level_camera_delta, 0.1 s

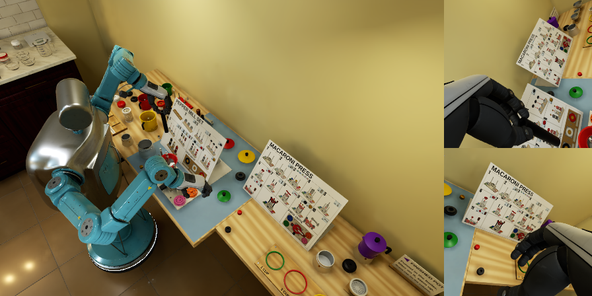R -100 875 552, 0 100 0, 98 0 18, 44, tips 15 17 124, 24 76 125, 6 76 125. L -251 751 875, 1 100 1, -100 1 -7, 10, tips 15 -34 125, 24 -61 125, 7 -59 125. Base. Camera 1199, 0 75 67, 100 0 0

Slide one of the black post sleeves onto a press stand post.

R500501500500500500501t500501500i500500500m500500500 L465528492499490501490t500494498i499503499m500504499 B500500500
